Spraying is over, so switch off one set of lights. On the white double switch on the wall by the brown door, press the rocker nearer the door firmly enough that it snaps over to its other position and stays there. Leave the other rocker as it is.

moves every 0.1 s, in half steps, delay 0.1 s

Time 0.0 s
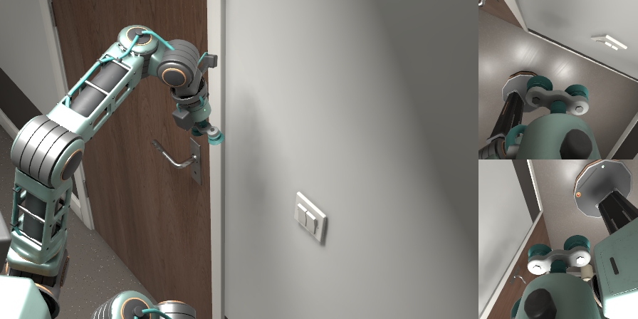C547 R476802416499597524431516429040e436753342 L485783533526596502572481434040e423739478

hold
L502504498500498498500
L507514494498498492500
L515528486499494484500
L526544478497490478500
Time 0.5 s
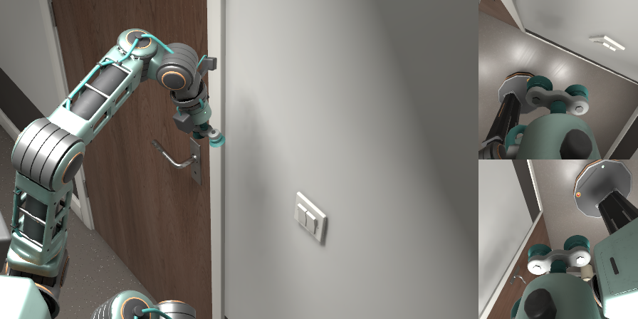C547 R476802416499597524431516429040e436753343 L486785532530595501572478435040e423740477

L534556476498488472500e532518442
L538562476497488468500e543524442
L540564477497488466500e539522451
L542564479497486466500
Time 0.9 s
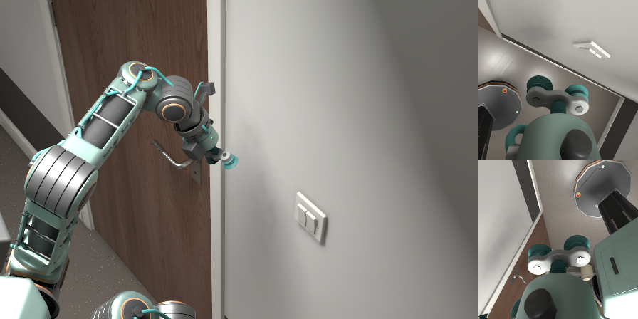C547 R476802416499597524431516429040e436753343 L494798527550587503571461442040e430743465

L543564482497486466500e519514475
L545564482497488466500e514510491
L548564484497488466500e520508498
L550564483497486466500
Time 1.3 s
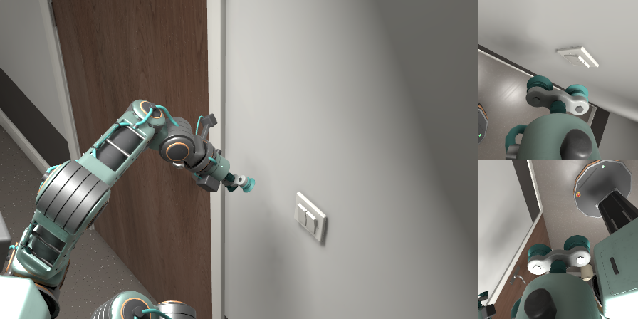C547 R476802416499597524431516429040e436753343 L503812523569572507564442450040e435746460

L546556486496488470500
L541548489496490474500
L529536494498492482500
L518522496499496488500
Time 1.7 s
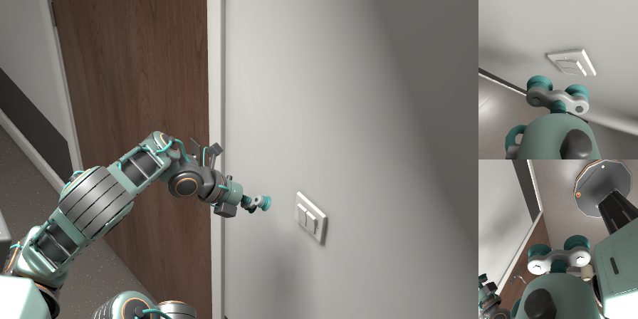C547 R476802416499597524431516429040e436753343 L513823521582557512555429456040e443750460

L507510496498498492500
hold
hold
L502502500
L514510499
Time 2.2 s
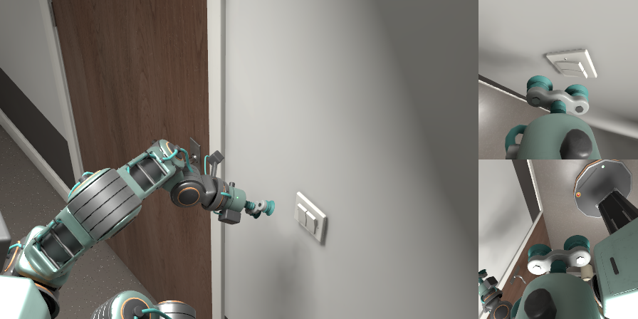C547 R476802416499597524431516429040e436753343 L514825520584553513553426458040e446752461

L528520498
L538530498
L545534499
L544530503
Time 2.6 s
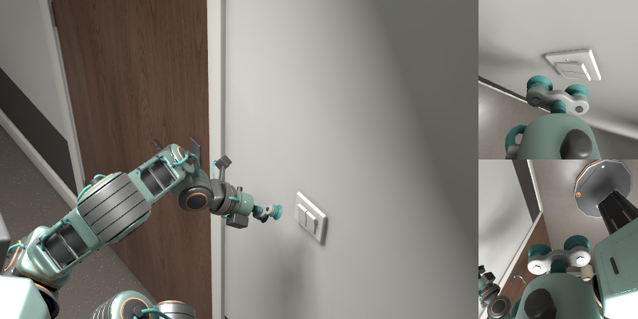C547 R476802416499597524431516429040e436753343 L519829520584553512553426457040e451755461

L538524506e527516513
L531512512e515504521
L524504515e505498525
L517500515
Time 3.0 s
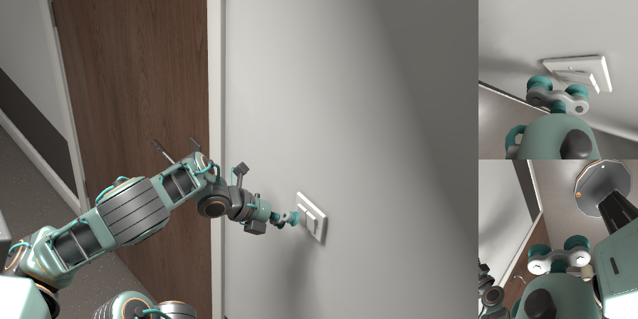C547 R476802416499597524431516429040e436753342 L528834521584553512553427458040e457758464

L513498512
L510498510
L510498508
hold
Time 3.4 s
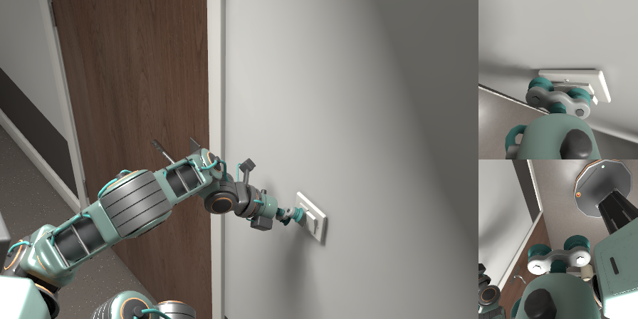C547 R476802416499597524431516429040e436753343 L531834524584553512553426457040e459759467

hold
hold
L490500494
L474496483
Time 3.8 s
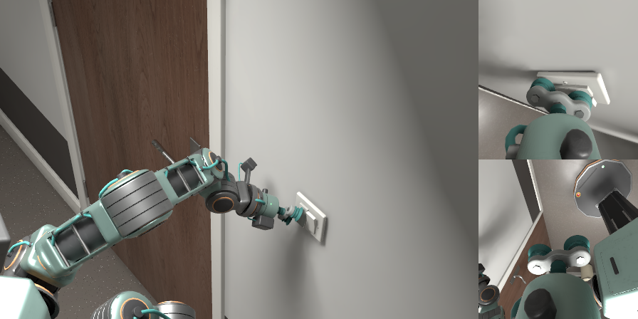C547 R476802416499597524431516429040e436753343 L531834524584553513552426457040e459759467

L444488469
L420478460
L414472463
L422472472
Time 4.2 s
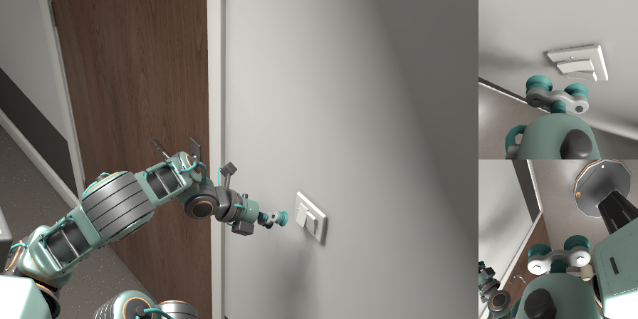C547 R477802416498597523431516429040e436753343 L521832519584553513553426458040e451754462

L445478483500502502500
L468486493e461480498
L487494497e477486505
L496498499
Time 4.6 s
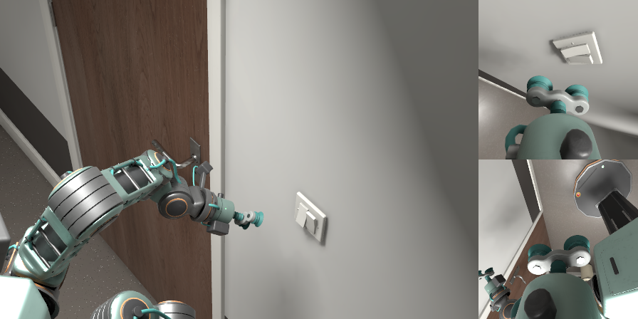C547 R476802416499597524431516429040e436753343 L508827514584553512553427457040e440749459

hold
hold
hold
hold
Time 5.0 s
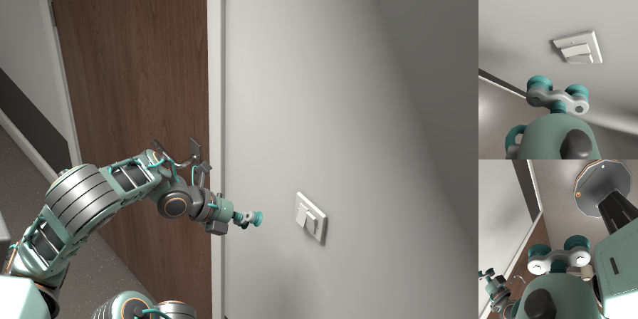C547 R476802416499597524431516429040e436753342 L508827514584553512553427457040e438748459

hold
hold
hold
hold
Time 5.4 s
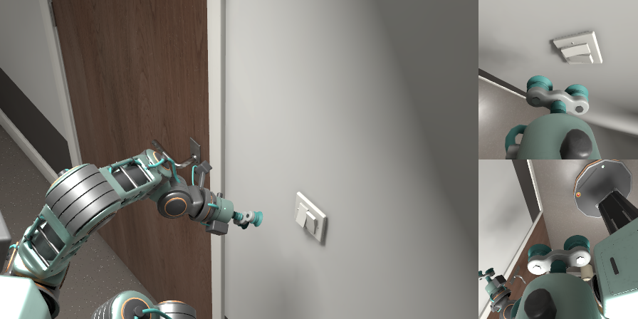C547 R476802416499597524431516429040e436753342 L508827514584553512553427457040e438748459

done
